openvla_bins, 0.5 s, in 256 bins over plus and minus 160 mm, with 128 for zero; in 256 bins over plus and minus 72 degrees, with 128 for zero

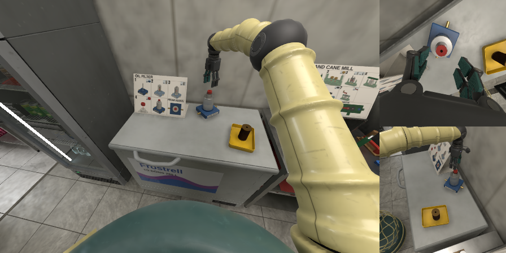R 142 -301 862, 0 71 70, 56 58 -59, 67. Camera 657, 0 -71 -70

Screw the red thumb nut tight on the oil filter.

121 128 86 128 128 128 153
